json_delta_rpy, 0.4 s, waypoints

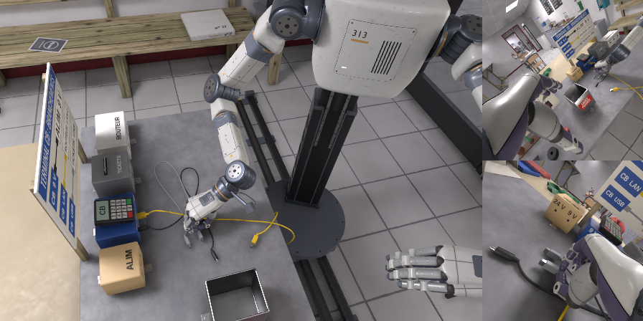R 488 -389 831, 26 -20 -94, 58 -75 32, 0, tips 18 34 107, 19 50 109, 6 43 69, -10 40 61, -21 40 55. L 652 92 1179, -12 -33 -94, -2 94 -33, 96, tips 15 12 123, 21 -106 124, 4 -106 125, -13 -107 122, -28 -104 102. Base. Camera 956 -214 1774, -63 -7 -77, -18 98 6

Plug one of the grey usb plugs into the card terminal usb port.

{"right": {"position": {"x": 0.0, "y": 0.1, "z": 29.3}, "rotation": {"roll": -0.2, "pitch": -0.3, "yaw": -0.2}, "thumb": {"thumb_x": 2.5, "thumb_y": 20.5, "thumb_z": -13.0}, "index": {"index_x": 4.2, "index_y": -18.8, "index_z": -15.6}, "middle": {"middle_x": 0.0, "middle_y": 0.0, "middle_z": -3.5}, "ring": {"ring_x": 0.0, "ring_y": 0.5, "ring_z": -3.4}, "little": {"little_x": -0.1, "little_y": 0.2, "little_z": -2.9}}, "left": {"position": {"x": -0.5, "y": -0.2, "z": 0.3}}, "base": {"forward": -0.4, "left": -0.3, "turn_left": 0.1}}
